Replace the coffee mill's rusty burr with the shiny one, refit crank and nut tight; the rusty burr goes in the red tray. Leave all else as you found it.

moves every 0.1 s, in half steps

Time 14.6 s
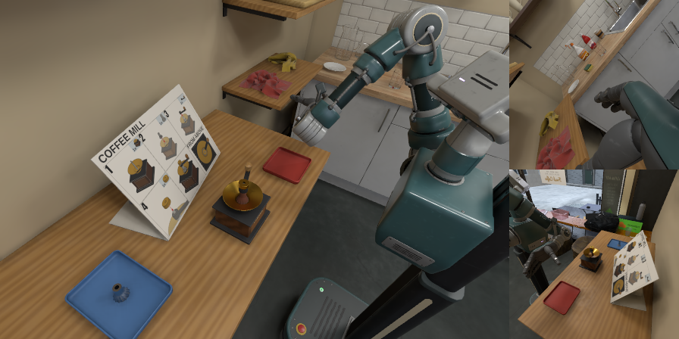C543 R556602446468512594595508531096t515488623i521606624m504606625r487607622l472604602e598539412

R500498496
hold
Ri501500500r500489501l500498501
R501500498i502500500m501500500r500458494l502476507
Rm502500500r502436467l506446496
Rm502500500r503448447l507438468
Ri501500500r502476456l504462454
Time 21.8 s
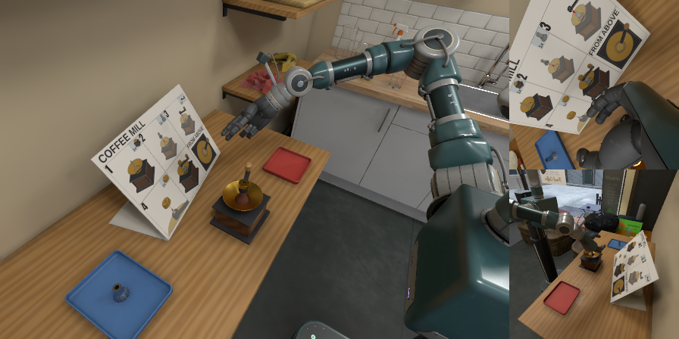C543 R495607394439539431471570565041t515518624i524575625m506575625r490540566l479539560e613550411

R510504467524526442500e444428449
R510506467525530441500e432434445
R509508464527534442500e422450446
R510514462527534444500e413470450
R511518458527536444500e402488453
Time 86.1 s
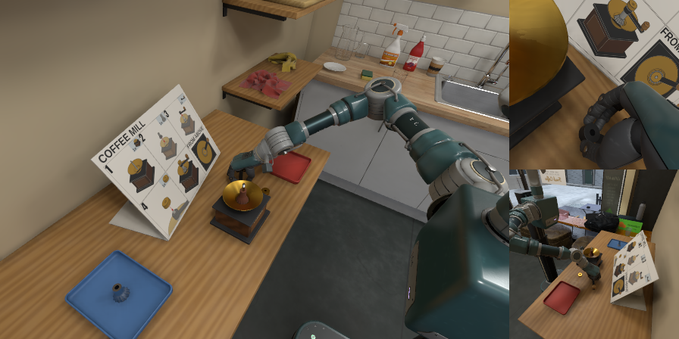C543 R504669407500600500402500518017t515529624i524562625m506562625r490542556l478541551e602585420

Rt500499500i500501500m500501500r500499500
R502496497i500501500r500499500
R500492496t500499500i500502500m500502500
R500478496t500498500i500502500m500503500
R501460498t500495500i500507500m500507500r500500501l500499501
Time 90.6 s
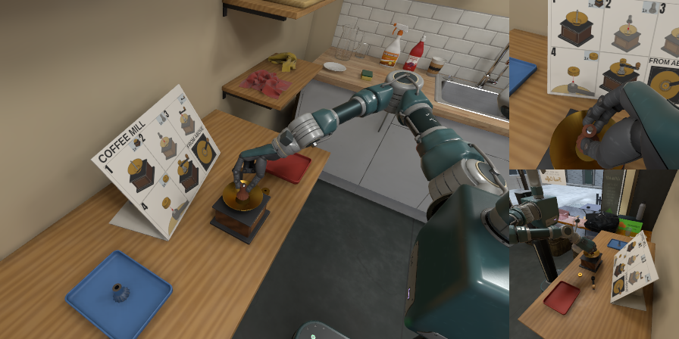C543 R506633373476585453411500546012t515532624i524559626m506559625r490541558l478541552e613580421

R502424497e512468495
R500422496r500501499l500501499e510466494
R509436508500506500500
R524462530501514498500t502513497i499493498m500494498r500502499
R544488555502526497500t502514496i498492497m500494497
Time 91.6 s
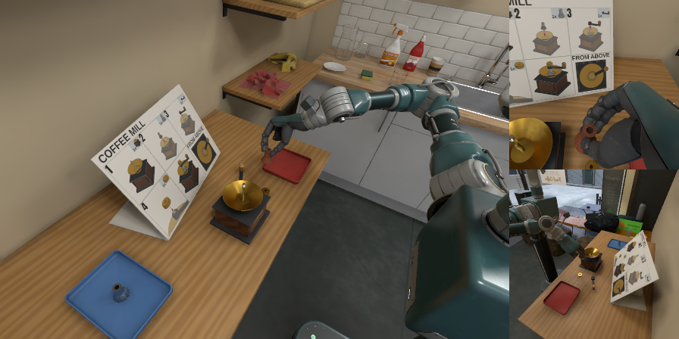C543 R524622400463587468437501578011t515533624i524559625m507558625r490543556l478542551e637582419

R567516589501542494500
R568516587503542495500
R568516587503542495500
R568516587503542495500
R566520586503542495500
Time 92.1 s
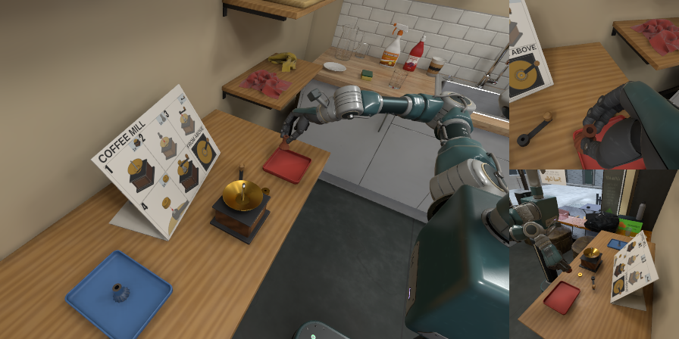C543 R541626424458589484469502595011t515533624i524559625m507558625r490543556l478542551e652589414

R562528584503544495500
R551550568503544495500
R534578545503542495500
R517598519503536495500
R505600503503530495500
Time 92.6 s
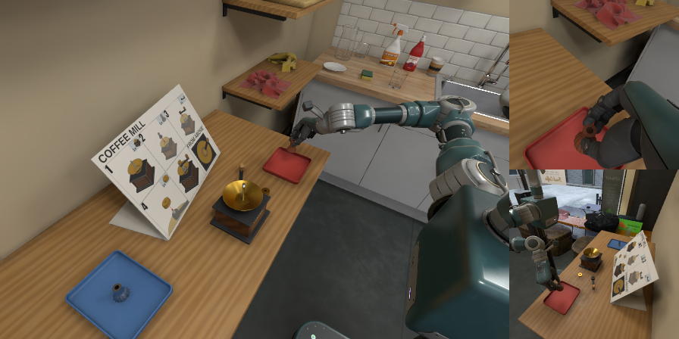C543 R550644438459591501504501600011t515533624i524559625m507558625r490543556l478542551e653591413

R500584496502520497500e462492518
R500562496501510498500e472494512
R502536497
hold
hold
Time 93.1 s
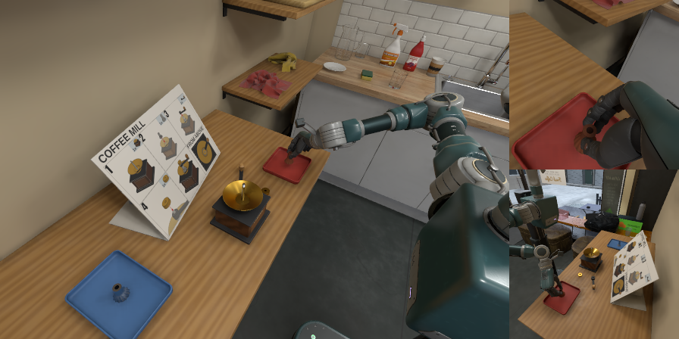C543 R550656438460591504511500599011t515533624i524559625m507558625r490543556l478542551e647590416

R501498498
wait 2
R500502496502502501500
R500506496504502500500
R500508496504500500500
R501508498503500502500
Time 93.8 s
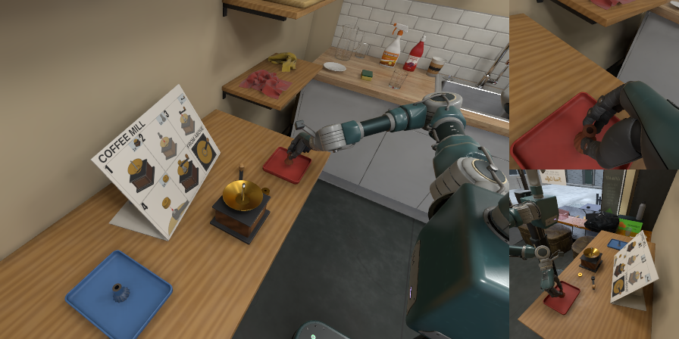C543 R550657438460591506511498599011t515533624i524559625m507558625r490543556l478542551e647590416

R502510497503500502500
R502510497504500500500
R500510496504500500500
R499508497503500502500
R501508498
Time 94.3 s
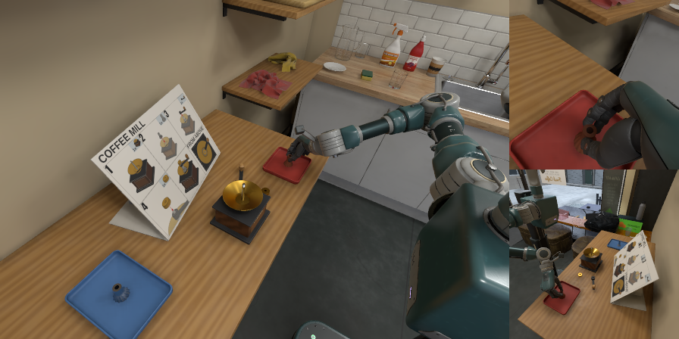C543 R550660438458590509511496599011t515533624i524559625m507558625r490543556l478542551e646591417

R501508498
R502508497
R502508497
R501506498
R501498498
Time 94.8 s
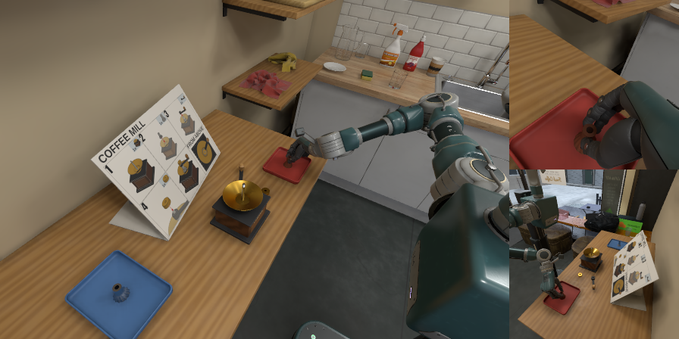C543 R550662438458590509511495599011t515533624i524559625m507558625r490543556l478542551e645591417

hold
hold
hold
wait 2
Rt501508498i499496498m499496498
R502496497t500501500i500499500m500499500
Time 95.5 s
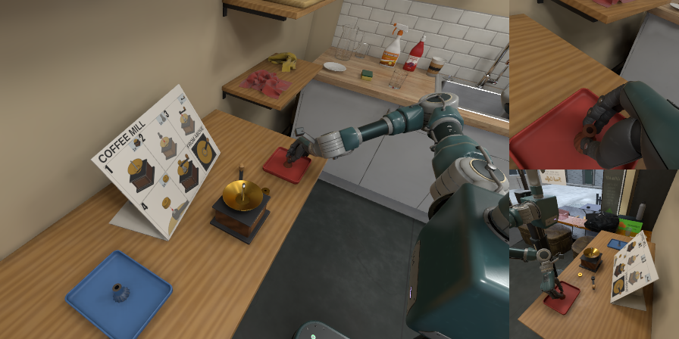C543 R550662438458590509511495599011t515532624i524559625m506558625r490543556l478542551e645591417

Rt500499500i500501500m500501500
R499492497t500499500i500501500m501502500
R499478497t500498500i500502500m500503500
R499460497t500498500i500503500m500503500
R502436497500496500500t500492500i500509500m500509500r500499502l500499501
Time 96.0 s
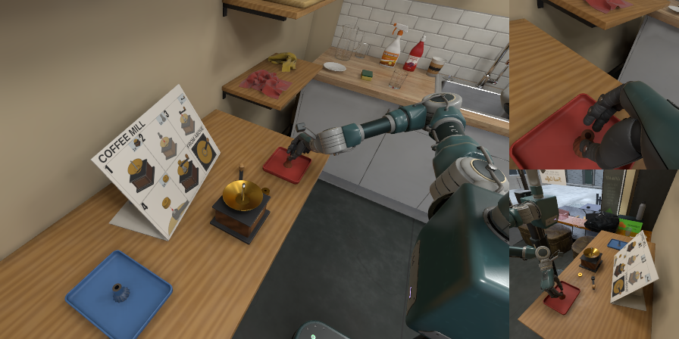C543 R550656438458590509511495599018t515529624i524563626m507562625r490543556l478542551e647591416

R502418497500494500500t500491500i500510500m500511500r500498506l501498505
R501400498499490502500t500494500r500499505l500499504
R499390495499488502500r500499503l501498504
R487390483498484503500r500500502l501498503
R472400468498482503500r500500502l501499503
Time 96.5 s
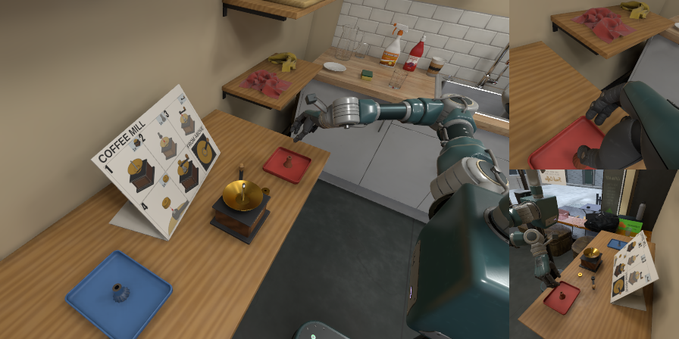C543 R549631436456590503501497600035t515522624i524572626m507572625r490541562l479539557e654590413

R449434445498480503500r500500502
R430468425499482502500r500500502
R420490415498482503500r500500502l500500501e430474525
R419498412498482503500l500500501e424470523
R421498413498482503500r500499501
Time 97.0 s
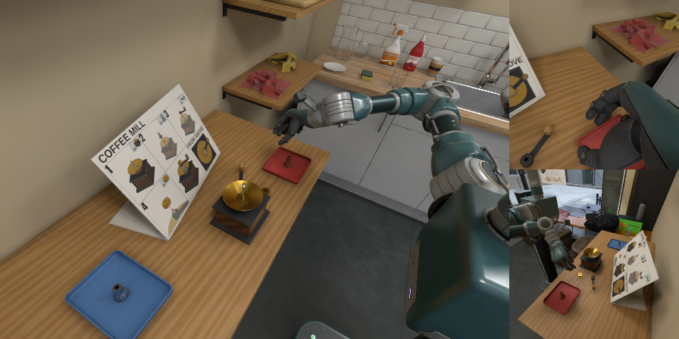C543 R531625417454589495485498599035t515522624i524572626m507572625r490541565l479539559e639584419

R424498412498482503500r500499501
R421498413498482503500
R421498413498482503500
R421500413496482502500e405478501
R421498413496482502500
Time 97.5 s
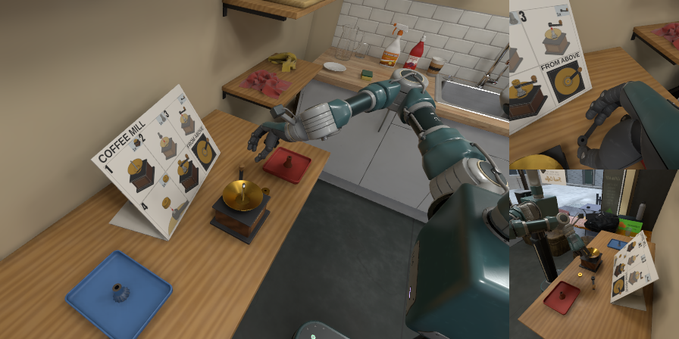C543 R511625395454587485470500595035t515522624i524572626m507572625r490540566l479539559e615578421

R421498413498482503500
R421498413498482503500
R423500414498482503500
R423498414498482503500e408490472
R421498413498482503500
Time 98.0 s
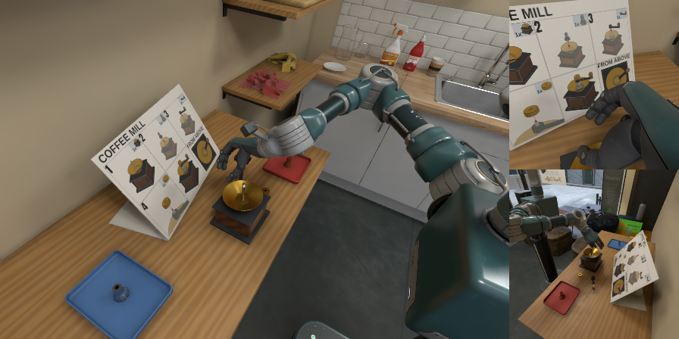C543 R491625373455586477455501589035t515522624i524572626m507572625r490540566l479539559e590575416

R421498413498482503500
R421500413498482503500
R422498416498482503500
R423498414498482503500
R423498414498484503500
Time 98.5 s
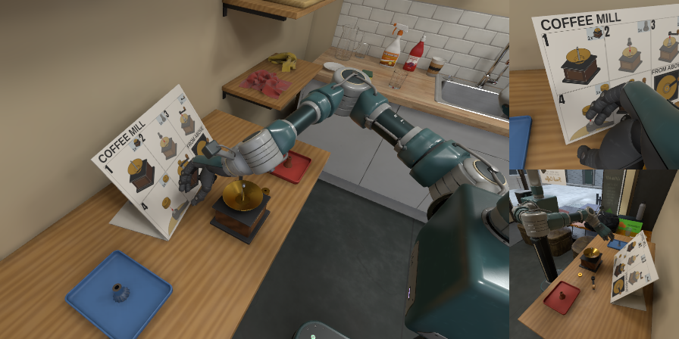C543 R471624351457585468442502581035t515522624i524572626m507572625r490540566l479539559e568575406

R421500413498484503500e425502441
R421500413498482503500
R420498415499482506500
R422498416499482506500
R422498416498482503500
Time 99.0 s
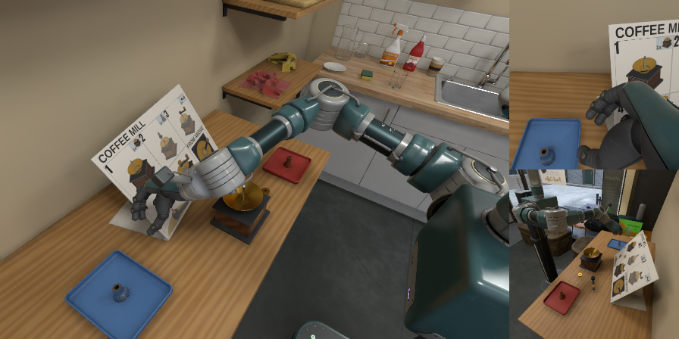C543 R451625330460583460430501571035t515522624i524572626m507572625r490540566l479539559e551577390

R423502414498482503500
R427520419498482503500
R434544430497482505500
R456578456498482503500
R480602482498484503500
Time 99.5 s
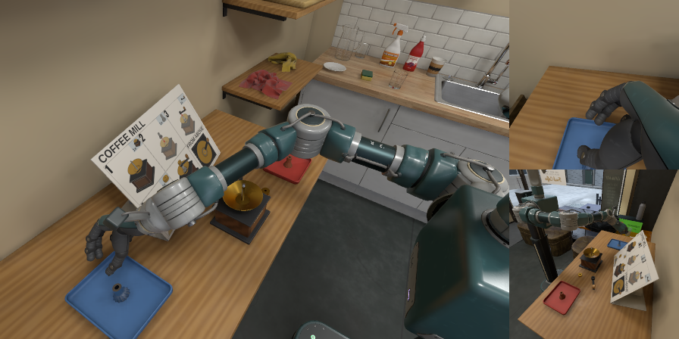C543 R436636312466581452419501559035t515522624i524572626m507572625r490540566l479539559e539585372

R497608498498488503500
R502600504498490503500
R502576501501492503500
R502554501501494503500
R503526499
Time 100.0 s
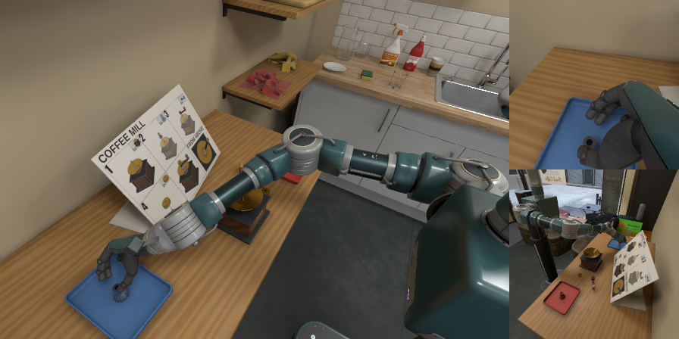C543 R436655312468580449415500553035t515522624i524572626m507572625r490540566l479539559e539599372

R503510499
R503498499500500500500
hold
hold
R502508497t500505500i500494500m500495500
R505518496e502518497
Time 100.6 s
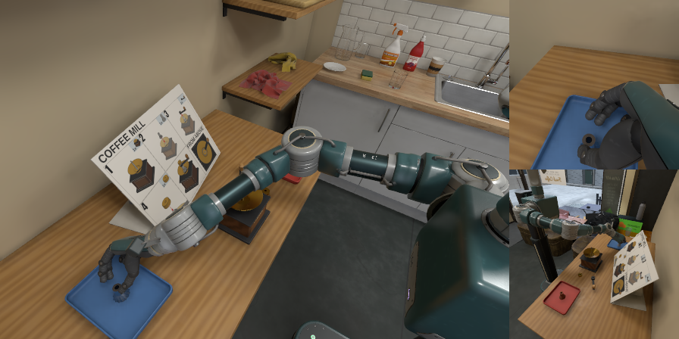C543 R436656312468580449415500553033t515523624i524571626m507571625r490540566l479539559e539600372

R506526494t500505500i500493500m500495500e503532495
R505526496t500504500i500493500m500495500e505532496
R504522498t500504500i500493500m500495500e503530495
R503514499t500504500i500493500m500495500e504524498
Rt500504500i500493500m500495500e500518496
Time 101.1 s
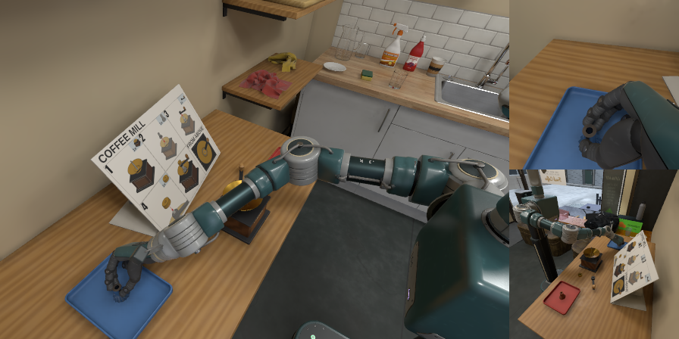C543 R437662312468580449415500553015t515530624i524559626m507562625r490540566l479539559e540607371

R503502499t500504500m500495500
Rt500499500i499499499m500495500
Rt500502500i499498499m500499500
R501500498t500508498i499493498m499498498
Rt501514496i499491498m499496498r500500497l500500498
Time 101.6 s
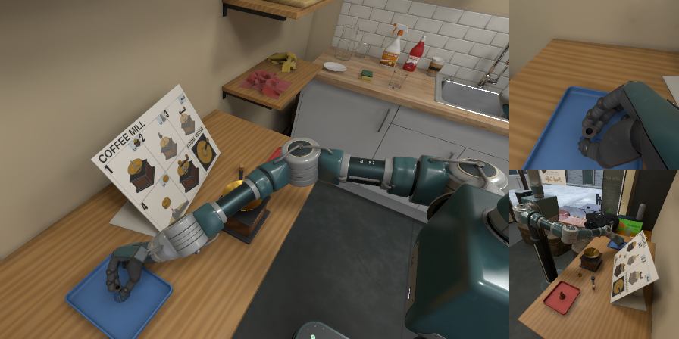C543 R437662312468580449415500553012t515530625i524557626m506559625r490540566l479539559e541608371

Rt501517495i498490497m499494497l501500497
hold
Rt502516495m500493497r500500497l501501497
hold
Rr500500497l500500498
R503500499r500500497l500500498
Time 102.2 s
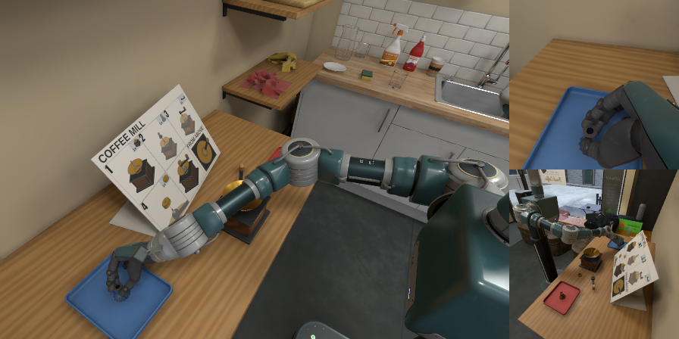C543 R437662312468580449415500553010t514532624i524556626m507559625r491540561l479540555e541608371

hold
Rr500501497l500501498
hold
hold
R503484499r499501499l500501499
R503464499
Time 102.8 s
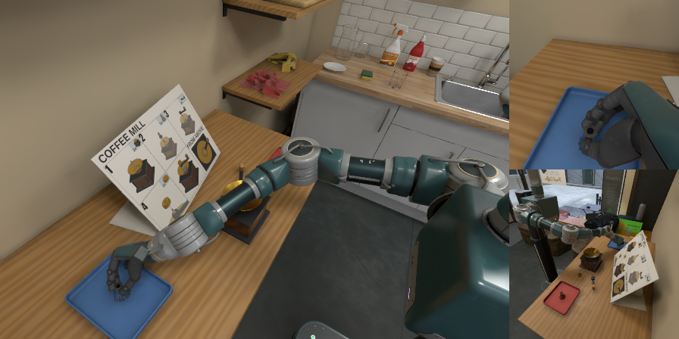C543 R437661312468580449415500553010t514532624i524556626m507559625r490541557l478541552e541607371

R502436497500502500500
R502418497501504498500r500502499l500501499
R505398499501508498500
R511390504504510498500
R532398521504512498500
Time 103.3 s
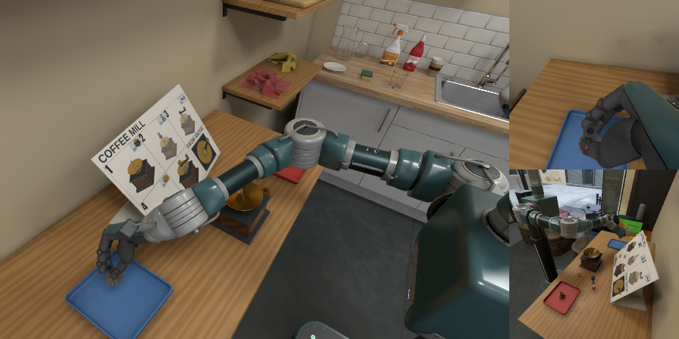C543 R438638313466581452418500558010t514532624i524556626m507559625r490543556l478542551e540595374

R553416540502514497500
R575446559502514497500
R584468567502514497500
R590484572504514498500
R590486572504512498500
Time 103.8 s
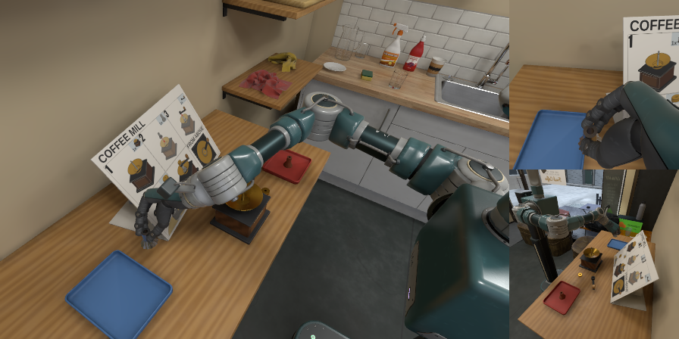C543 R457627329462583459426500568010t514532624i524556626m507559625r490543556l478542551e551586391

R591488571503512495500
R589486570503512495500
R589488570503514495500
R588488571504514498500
R588486571504514498500
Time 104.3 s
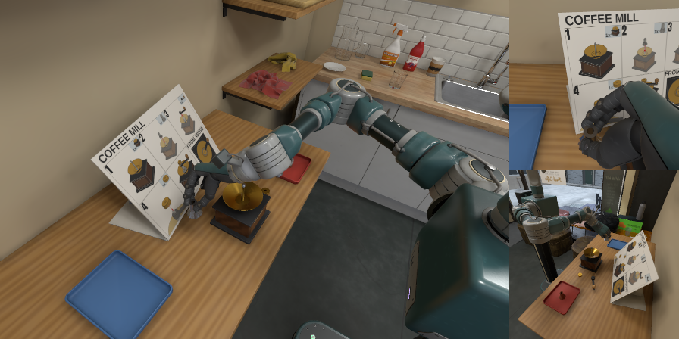C543 R478624349460585465435500576010t514532624i524556626m507559625r490543556l478542551e569583407

R590486572503512495500
R589488570503512495500e592486544
R587488569502512497500
R581488563502512497500
R573486558502512497500
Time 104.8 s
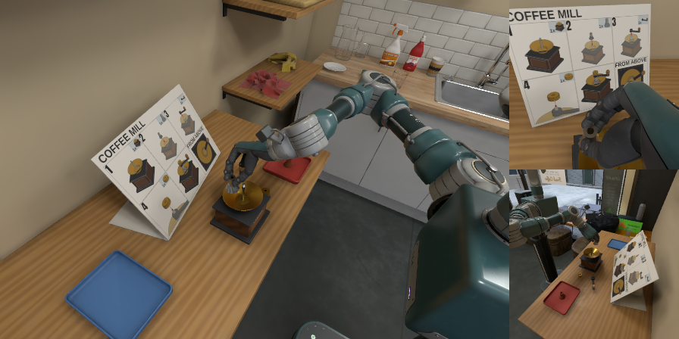C543 R500621367459586471443500582010t514532624i524556626m507559625r490543556l478542551e592580418

R556490544504508498500
R540494530504506498500
R522496515
hold
Rt503515496i498490497
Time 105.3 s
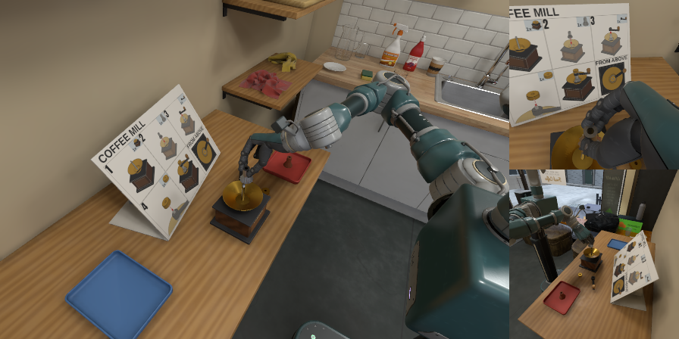C543 R507619373459587474446499584010t514532624i524556626m507559625r490543556l478542551e602581420

hold
hold
hold
hold
R500498496t504516495i497492497
hold
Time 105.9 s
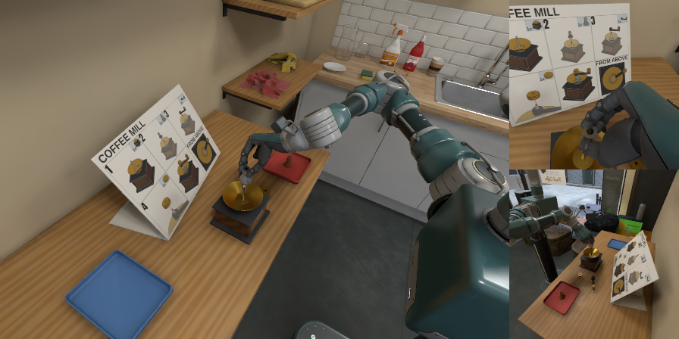C543 R507619373459587474446499584010t514532625i525555626m507559625r490543556l478542551e602580420

hold
hold
R500502496499500502500
R500504496495500504500
R499508497494500506500
